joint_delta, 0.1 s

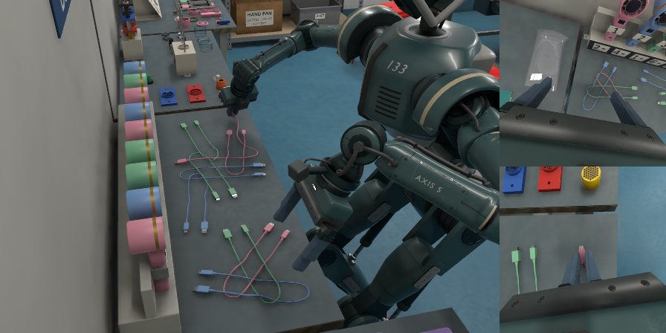R joints 29 72 -43 118 42 -99 114, 386 -450 38, 14 -50 -86, -97 -24 -1, 11. L joints 53 82 -36 127 76 -83 42, 432 348 220, 52 -1 -85, 0 -100 1, 110. Torso joints 316. Base. Camera 627 926 791, -17 -80 -57, -98 22 -1

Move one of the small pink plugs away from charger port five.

R489481493474483499526489 B500500500
